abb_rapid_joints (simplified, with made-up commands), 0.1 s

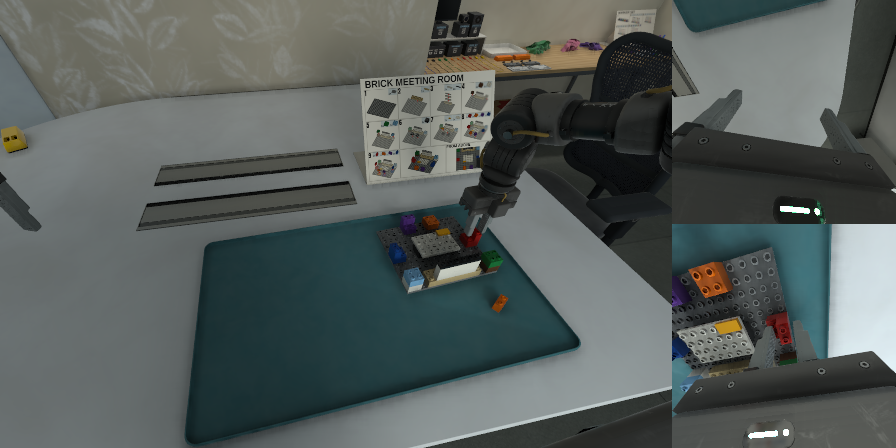R joints 105 49 -125 81 -68 13 -60, 551 -478 55, 0 0 -100, 1 -100 0, 26. L joints 148 38 -132 115 -70 38 -138, 450 320 307, 0 0 -100, -90 43 0, 110. Torso joints 933. Base. Camera 130 -21 582, 69 -18 -70, -25 -97 0
T_ROB_R: MoveAbsJ [104.6,49.2,-125.2,80.6,-67.7,13.1,-59.5], v10, fine, tool0;
T_ROB_R: g_MoveTo 26.4;
T_ROB_L: MoveAbsJ [147.6,38.1,-132.5,115.5,-70.3,37.5,-138.3], v10, fine, tool0;
T_ROB_L: g_MoveTo 110.0;
Set_torso [932.6];
Set_base [0.0,0.0,0.0];

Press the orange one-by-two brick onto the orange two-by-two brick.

T_ROB_R: MoveAbsJ [106.9,49.6,-124.6,81.6,-70.1,13.7,-58.3], v100, fine, tool0;
T_ROB_L: MoveAbsJ [147.6,38.1,-132.5,115.6,-70.3,37.5,-138.3], v10, fine, tool0;
